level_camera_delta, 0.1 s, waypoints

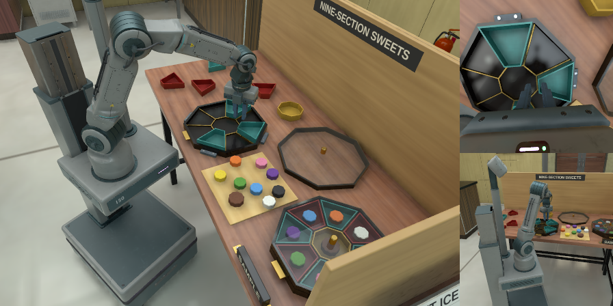R 56 716 955, 0 100 2, 93 0 -37, 21. Base. Camera 790, 2 69 72, 100 -3 0

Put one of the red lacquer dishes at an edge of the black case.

R498488601499500500505 B500500500
